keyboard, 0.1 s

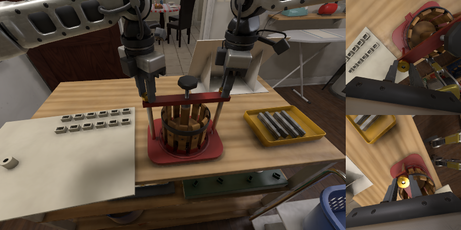R 152 241 354, 0 100 0, -21 0 -98, 29. L -72 240 328, 0 100 0, 73 0 -68, 29. Base. Head 5 44. Camera 462, 0 70 72, 100 0 0

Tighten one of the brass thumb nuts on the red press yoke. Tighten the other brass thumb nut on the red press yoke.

R> x29 L> x9
